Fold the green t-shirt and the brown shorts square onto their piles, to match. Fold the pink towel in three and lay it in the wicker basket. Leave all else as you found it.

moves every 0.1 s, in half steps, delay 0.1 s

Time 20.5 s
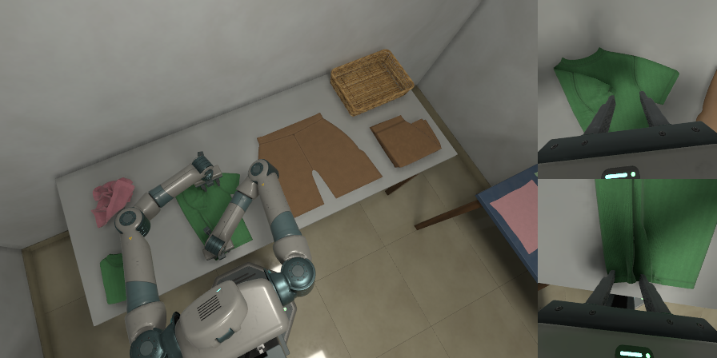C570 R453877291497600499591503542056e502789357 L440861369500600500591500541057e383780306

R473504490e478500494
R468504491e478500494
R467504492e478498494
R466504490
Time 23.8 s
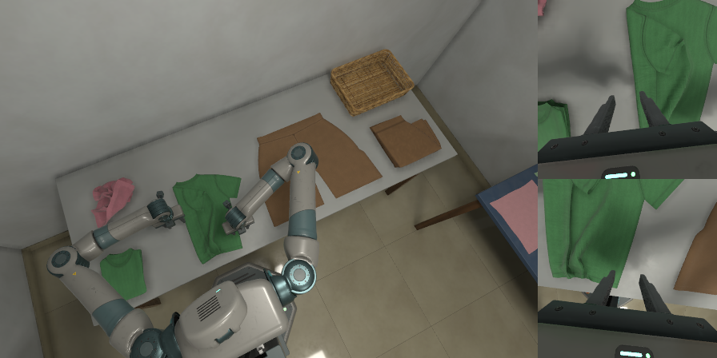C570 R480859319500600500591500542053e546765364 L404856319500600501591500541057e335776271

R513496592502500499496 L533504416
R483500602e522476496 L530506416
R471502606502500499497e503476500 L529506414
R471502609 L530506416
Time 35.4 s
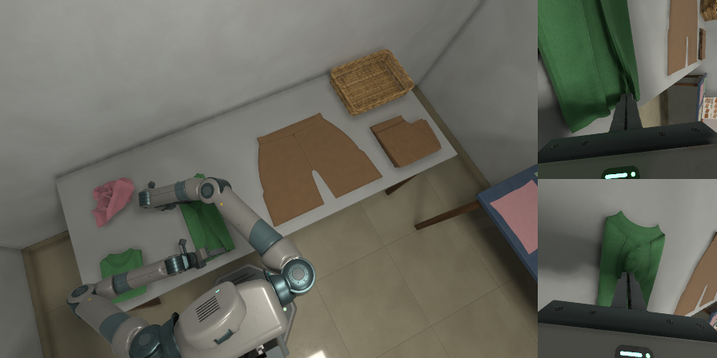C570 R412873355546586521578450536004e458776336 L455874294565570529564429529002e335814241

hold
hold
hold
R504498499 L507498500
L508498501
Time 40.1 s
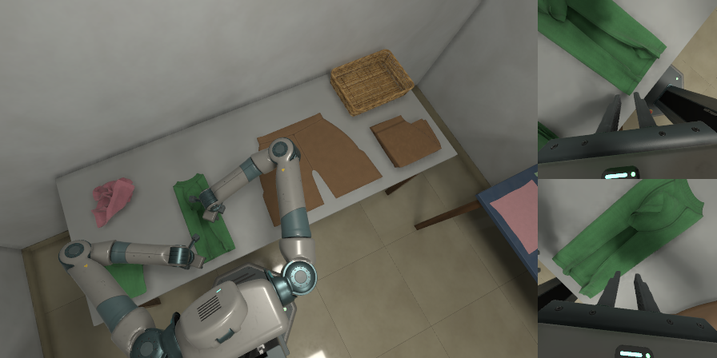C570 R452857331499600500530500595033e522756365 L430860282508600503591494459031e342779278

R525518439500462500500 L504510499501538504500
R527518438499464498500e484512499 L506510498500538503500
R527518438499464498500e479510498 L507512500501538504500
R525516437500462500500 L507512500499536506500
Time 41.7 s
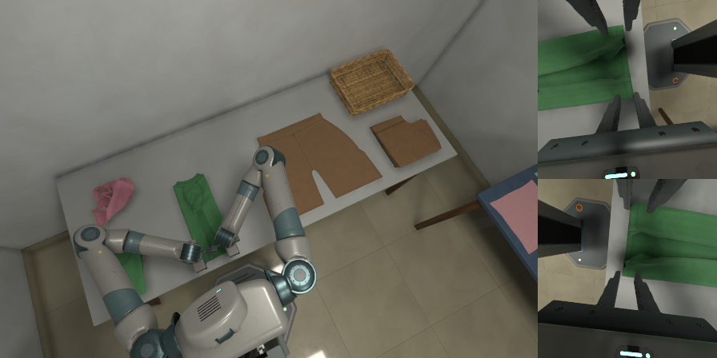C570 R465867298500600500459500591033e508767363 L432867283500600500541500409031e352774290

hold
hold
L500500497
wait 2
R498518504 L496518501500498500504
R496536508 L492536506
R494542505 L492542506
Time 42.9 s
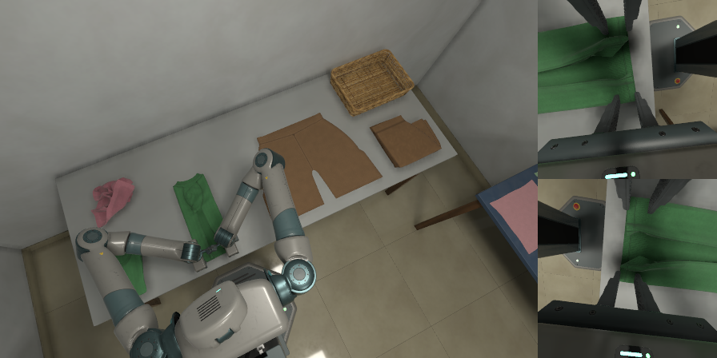C570 R464875299500600500459500591033e507773362 L431875284500600500542500409035e351780288

R498512497e497504500 L502514499
R499510498e500504500 L502510499
R502510499501500502495e499504498 L502510499500500500491
R500508500e504504502 L500506500
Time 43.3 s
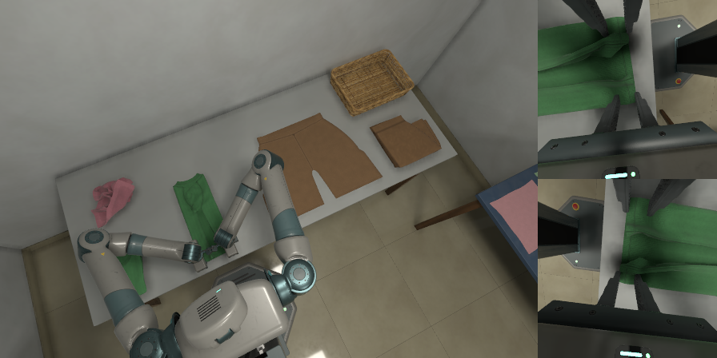C570 R463877299500600500459500591031e507774362 L431877284500600500542500409030e352781287

R500504503500500500494 L500506503501500502497
R499504506 L496504505
R499504506499500498495 L496504508501500502493
R498504507500500500500 L496506508
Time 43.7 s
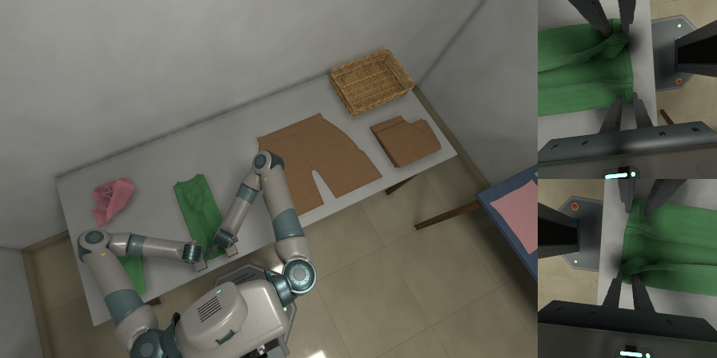C570 R463877300500600500459500591018e507774362 L431877285500600500541500409017e352781287

R498504507500500500494 L496504508500500500496
R499504508
R499504508500500500494 L495504506500500500493
R497504510500500500494 L496504508500500500493
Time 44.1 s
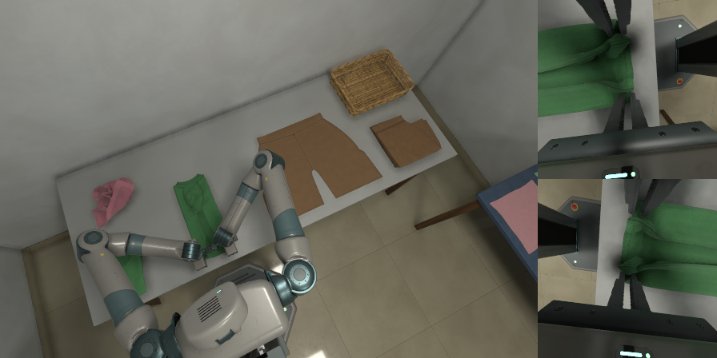C570 R462877301499600500459500591004e508773362 L430877286500600500541500409005e351780287

R497504510 L496504508
hold
L496504505
hold
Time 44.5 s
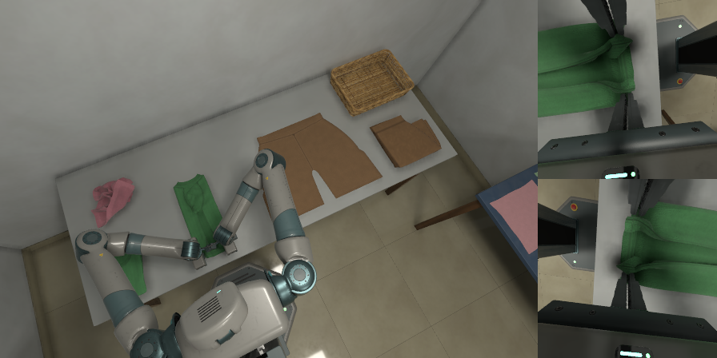C570 R462877302499600500458500591004e508773363 L430877287501600500541500409005e351780287

hold
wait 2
R499490506 L497490502
R499476508 L495476506
R497464512 L493464510
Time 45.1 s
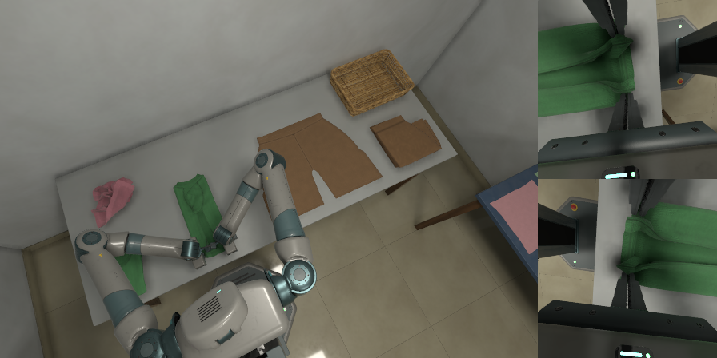C570 R462877302499600500459500591004e508773363 L430877287501600500541500409004e350779287

R495456511 L494456512
R492450516499500498500 L492450516498500501500
R489444523498500497500 L491444524497500500500
R487442529496500498500 L487442529496500498500e488436497
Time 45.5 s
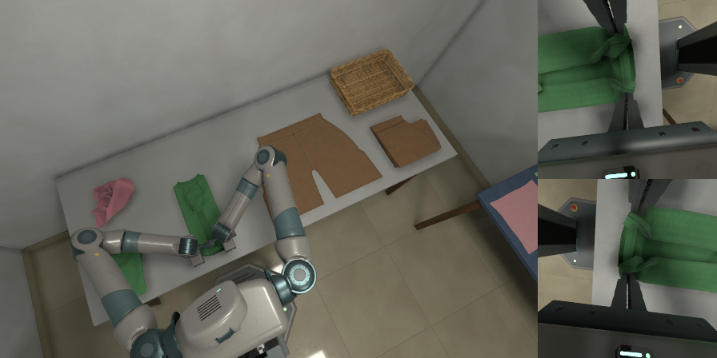C570 R461870305500600499459500591004e510764364 L428869290500600500541500409004e349771287

R485440533495500496500 L486442532496500498500
R483444537495500496500 L483442537493500498500
R480446544495500496500 L480444544
R478446548494500499500e526442501 L477446549493500498500
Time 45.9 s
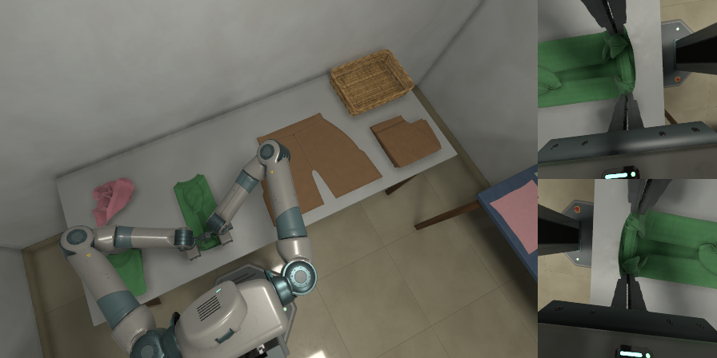C570 R458861310501600497459503591004e512756364 L426861295501600497541497409004e347763286

R476448552494500499500e524448499 L476448552
R474452556493500498500 L474452556493500498500
R472458560493500498500 L474458559493500498500
R470460564493500498500 L470460564492498496500
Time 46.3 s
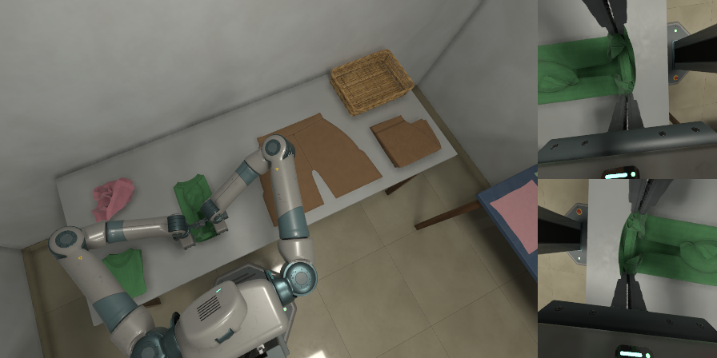C570 R454851321503600493459508591004e517745364 L421851306503600493541492409004e344753284

R470464564493500498500 L470464564492500496500
R470472564492500496500 L470472564493500498500
R471480566494500495500 L470482564493500498500
R471488566492500496500 L470488564493500498500e510502510
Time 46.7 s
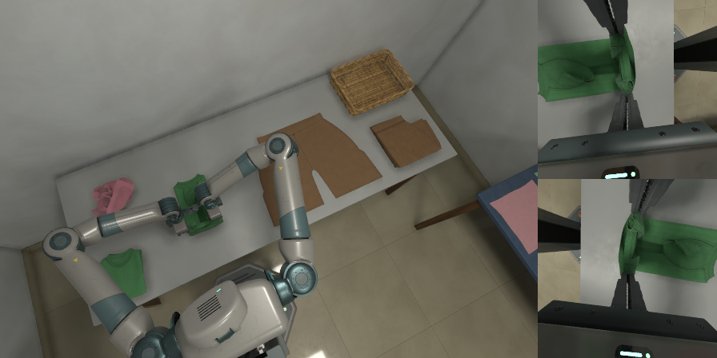C570 R449846330505599489459512590004e519744364 L417846316505599488541487410004e344751283

R471492566493500498500 L470492564492500496500e511504512
R470500564493500498500 L470498564495500496500e517508517
R470506564493500498500e474522499 L470506564495500496500
R470510564493500498500 L470510564493500498500
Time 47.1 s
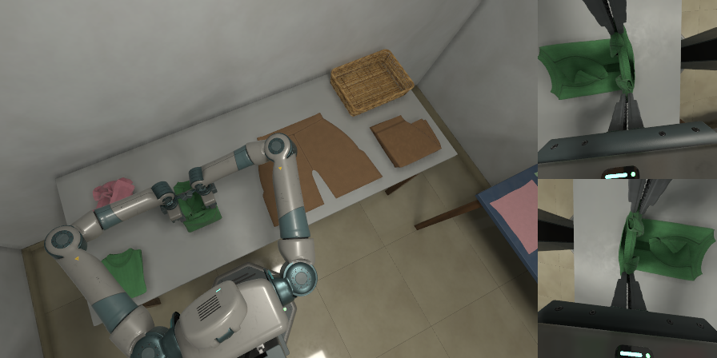C570 R444845342507598484459518590004e517746364 L412845327507598484541482411004e346752285

R470512564493500498500 L470514564493500498500
R470524564495500496500 L470524564493500498500
R471534566494500495500 L470534564493500498500
R470540564494500495500 L470538564493500498500
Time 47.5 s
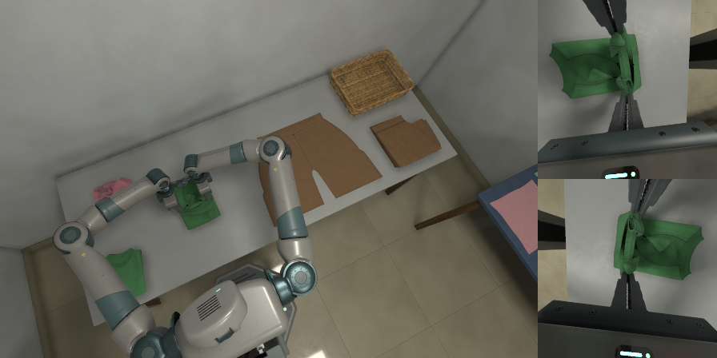C570 R438848355509597479460523588004e510752364 L406848340509597479540477412004e351757290

R472542563493500498500 L470542564493500498500
R474544559494500499500e443550487 L472544560495500496500
R474546556496500498500 L476548555496500498500
R476548552496500498500 L476548552496500498500
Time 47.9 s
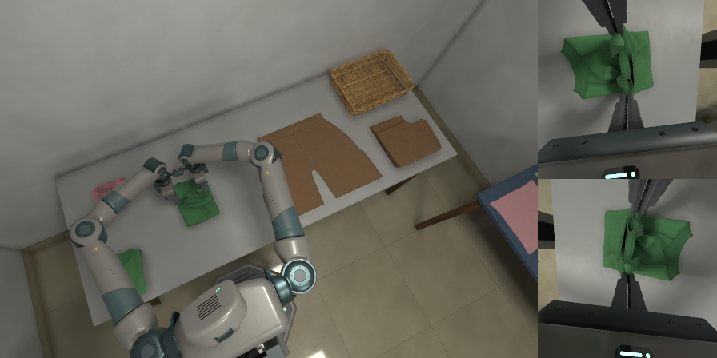C570 R434855364511596474460528587004e504759363 L401855350511596474540472413004e356763294

R477550549496500498500 L475548551496500498500
R479550545 L479548545
R482548540499500498500 L482550540497500500500
R483548535498500497500 L485548533497500500500
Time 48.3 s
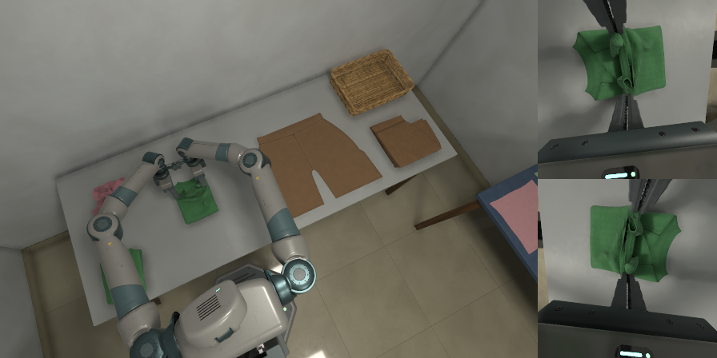C570 R429864375513595471460532586004e491771358 L397864360514595471539468414004e368774301

R485544531496500498500 L487546529497500500500
R491532519 L491532519497500500500
L494516509
hold
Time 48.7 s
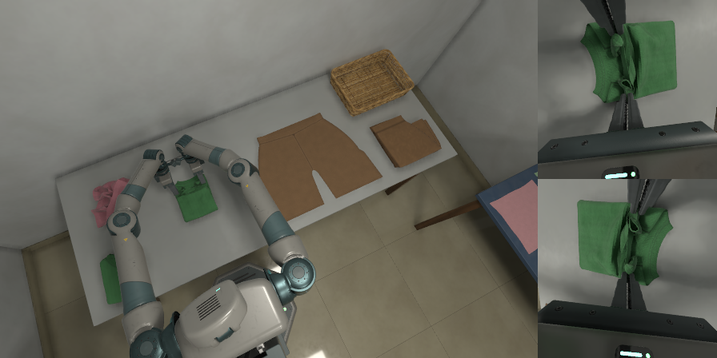C570 R427872380514594468461535585004e482779352 L394872365515594469539466415004e379781305

hold
hold
hold
R502498499
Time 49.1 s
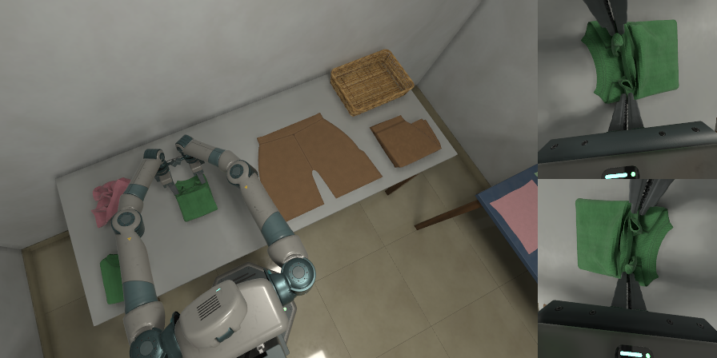C570 R427872380514594469461534586004e482779353 L394872365514594469539466414004e379781305

hold
L501496494
hold
hold
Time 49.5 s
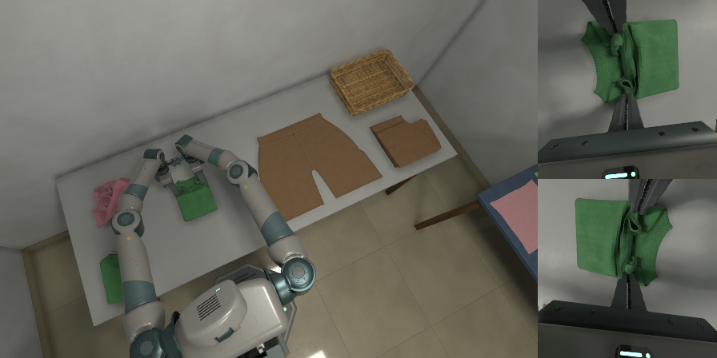C570 R427872380514594469461534586004e482779352 L394872365514594469539466414004e379781305

hold
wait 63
R502498503506500501500 L498496501505500504500
R502496509511500505513 L498496507511500505513
R500494510515500507500 L496494508516500508500e471478491
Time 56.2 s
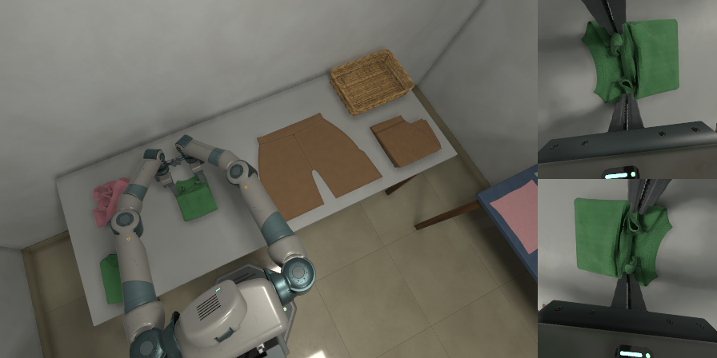C570 R427872380513595470461533586004e482779353 L394872365513595470539467414004e378780304

R500492507519500509522 L499494506519500509525e462474486
R500492503519500509500 L500492503519500509500
R501492502519500509509e536468518 L500492500519500509509
R500496500520500510500 L498498501520500507500
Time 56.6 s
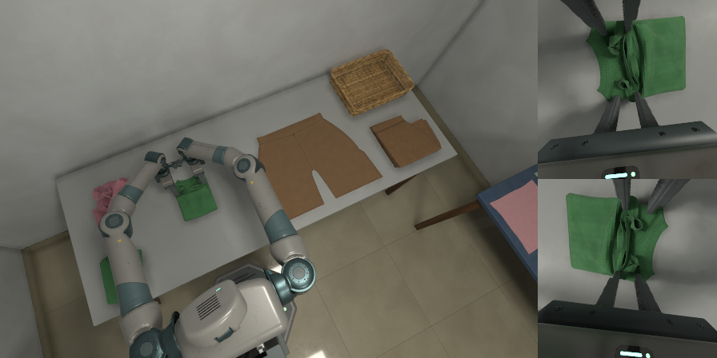C570 R426871382509598482459520589044e491772357 L393871367508598481541480411043e369775301

R499502498520500510509 L500502500522500509509
R500506500520500510500 L500506500522500509500
R498508501520500510500 L501506502520500507500e477488489
R495506511516500508500 L495506511516500505500
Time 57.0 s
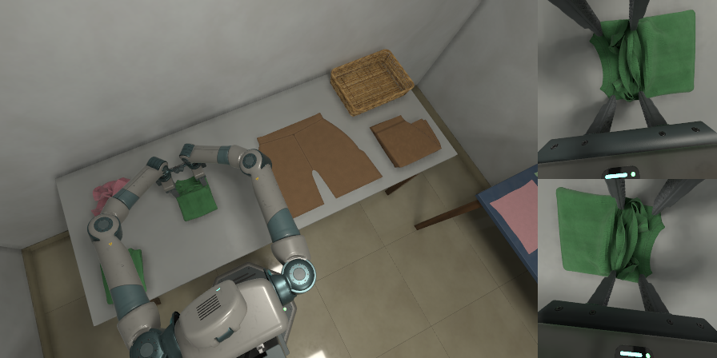C570 R426872383504600492459509591053e496769360 L393872367503600492541492409052e364772298

R490504520509500506500 L489502523511500505500
R487502529507500502500 L485502531507500502500
R485502533505500504500 L485504533505500504500
R485502533e472518489 L485502533
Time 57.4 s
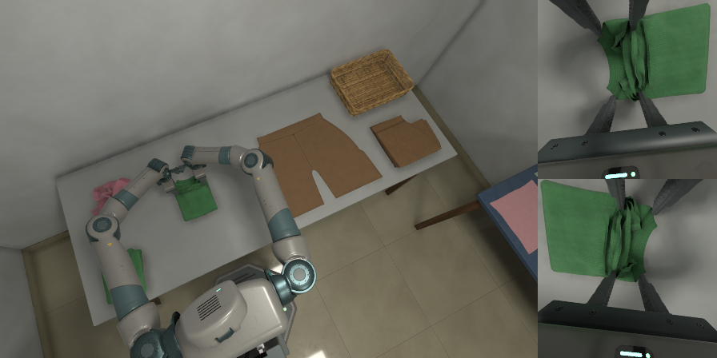C570 R424873387500600499458501591053e496769360 L391873372500600499542499409052e364772298

R485500533e469516485 L486500532
R485498531 L488496531
R485498531 L487498529
R485498531 L484498529
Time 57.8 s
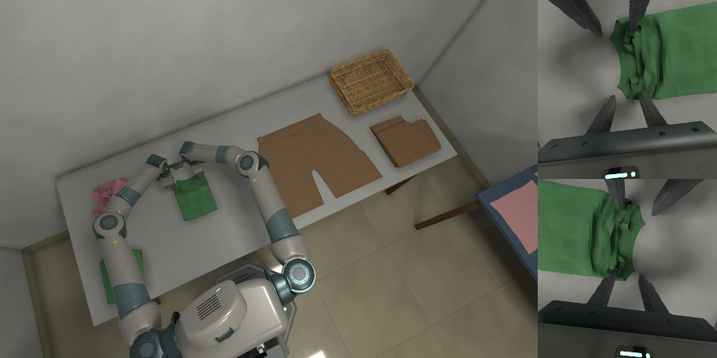C570 R421873393499600500458500591053e492771358 L388873378500600500542500409052e368774301

R489494528 L486494528
R493476515 L492476516
R500454503 L500454503
R504436492 L504438492
